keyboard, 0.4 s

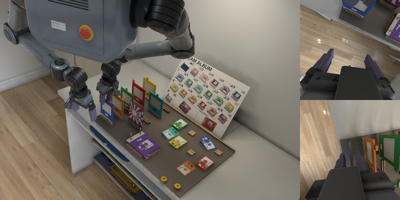R -144 917 1192, -14 98 14, 73 0 68, 30. L -218 888 1048, 9 99 14, 83 0 -56, 94. Base. Camera 1053, 5 60 80, 100 -8 0

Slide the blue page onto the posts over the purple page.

R> d1 f1 w1 x30
